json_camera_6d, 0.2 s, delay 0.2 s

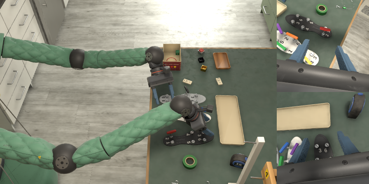R 304 149 1313, 66 45 60, 8 75 -65, 68. L 123 36 1392, 24 97 3, -96 24 -15, 64. Camera 1229, -5 -65 -76
{"right": {"position": [0.304, 0.149, 1.313], "rotation": [0.751, -0.478, -0.456, 0.082, 0.753, -0.653], "gripper": 0.068}, "left": {"position": [0.123, 0.036, 1.392], "rotation": [0.151, -0.003, -0.988, -0.959, 0.240, -0.148], "gripper": 0.064}}

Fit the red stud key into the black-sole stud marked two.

{"right": {"position": [0.300, 0.147, 1.298], "rotation": [0.751, -0.477, -0.456, 0.082, 0.753, -0.653], "gripper": 0.068}, "left": {"position": [0.120, 0.024, 1.395], "rotation": [0.151, -0.004, -0.989, -0.960, 0.238, -0.147], "gripper": 0.064}}
